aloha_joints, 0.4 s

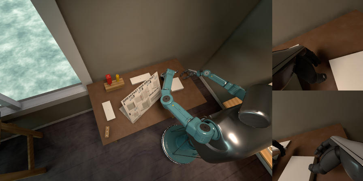R joints 52 28 -51 66 -94 37 -142, 620 -95 834, -8 86 -50, 96 -6 -27, 34, tips 15 20 124, 21 68 125, 4 70 125. L joints 72 16 -66 57 54 -71 59, 627 111 829, -29 -30 -91, -89 -26 37, 34, tips 16 -20 124, 21 -68 125, 4 -70 125. Torso joints 284. Base. Camera 113 694 1910, 41 -21 -89, -33 -94 7
[1.258, 0.282, -1.151, 0.995, 0.937, -1.244, 1.030, 0.36, 0.016, -0.020, 0.124, 0.021, -0.068, 0.125, 0.004, -0.070, 0.125, 0.903, 0.496, -0.885, 1.160, -1.644, 0.650, -2.474, 0.36, 0.015, 0.020, 0.124, 0.021, 0.068, 0.125, 0.004, 0.070, 0.125, 0.284, 0.000, 0.000, 0.000]

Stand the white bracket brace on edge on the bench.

[1.258, 0.282, -1.150, 0.996, 0.937, -1.244, 1.031, 0.20, 0.015, -0.027, 0.124, 0.021, -0.060, 0.125, 0.004, -0.062, 0.125, 0.903, 0.496, -0.885, 1.160, -1.644, 0.650, -2.474, 0.21, 0.015, 0.027, 0.124, 0.021, 0.060, 0.125, 0.004, 0.062, 0.125, 0.284, 0.000, 0.000, 0.000]
